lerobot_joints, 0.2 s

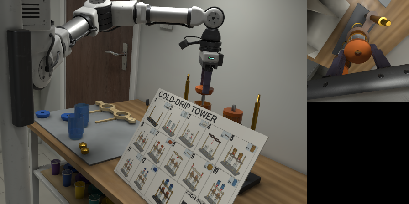R joints -23 108 89 87 72 92 -10, 756 -209 271, 0 0 -100, 81 58 0, 57. Torso joints 682. Base. Camera -218 -710 548, 77 56 -30, 60 -79 8
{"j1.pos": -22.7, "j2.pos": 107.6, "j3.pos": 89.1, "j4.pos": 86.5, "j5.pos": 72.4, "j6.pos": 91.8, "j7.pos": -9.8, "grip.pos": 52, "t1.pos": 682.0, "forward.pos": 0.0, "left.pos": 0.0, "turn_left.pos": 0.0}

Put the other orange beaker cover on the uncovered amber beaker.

{"j1.pos": -22.9, "j2.pos": 107.0, "j3.pos": 89.7, "j4.pos": 87.1, "j5.pos": 73.0, "j6.pos": 91.0, "j7.pos": -10.1, "grip.pos": 43, "t1.pos": 682.0, "forward.pos": 0.0, "left.pos": 0.0, "turn_left.pos": 0.0}
